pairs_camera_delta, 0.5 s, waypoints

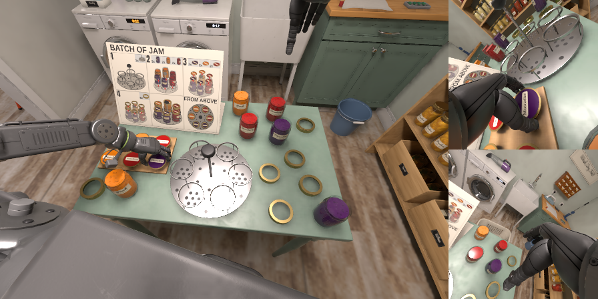R 143 -235 400, 0 57 82, 30 -78 54, 81, tips 13 -10 103, 18 89 104, 3 90 105, -11 90 102, -24 88 86. L -236 40 666, 0 57 82, -95 25 -17, 60, tips 13 -4 104, 20 -77 105, 5 -75 105, -8 -34 54, -18 -33 49. Base. Camera 600, 0 -57 -82

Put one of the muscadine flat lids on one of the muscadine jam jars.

R: rotation rx=+0.1 ry=+0.0 rz=+0.0 | L: position x=+40 y=-30 z=-35 rotation rx=+0.0 ry=+0.3 rz=+0.4 grip=-5 thumb thumb_x=+0 thumb_y=-2 thumb_z=+0 index index_x=+0 index_y=+3 index_z=+0 middle middle_x=+0 middle_y=+1 middle_z=+0 ring ring_x=+0 ring_y=+0 ring_z=-1 little little_x=+0 little_y=+0 little_z=+0
